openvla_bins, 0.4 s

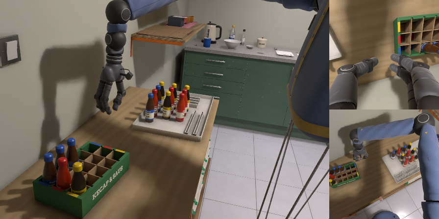R -213 -10 1161, -12 94 31, -52 21 -83, 31, tips 0 -27 177, 15 26 178, -15 26 178. Base. Camera 663, 7 -92 -39

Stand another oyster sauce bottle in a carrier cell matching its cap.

160 106 191 128 142 133 51 128 128 128 128 128 128 128 128 128 128 128 128
